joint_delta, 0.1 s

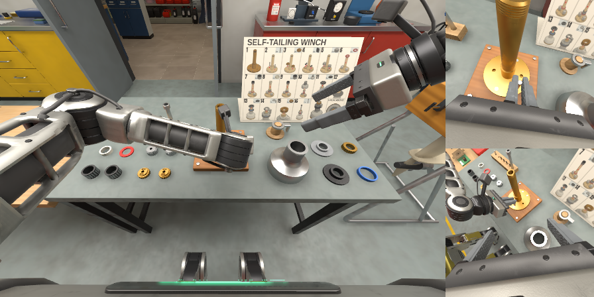R joints 116 80 -99 128 -68 61 -11, 383 -195 281, 33 55 -77, 86 -51 0, 110. L joints 79 11 -101 111 -152 93 104, 452 -24 107, 74 -1 -67, -1 -100 0, 8. Torso joints 380. Base. Head 0 50. Camera 117 0 469, 64 0 -77, 0 -100 0

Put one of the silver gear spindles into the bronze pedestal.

R500500501500501501499500 L507477504428512458476492 B500500500
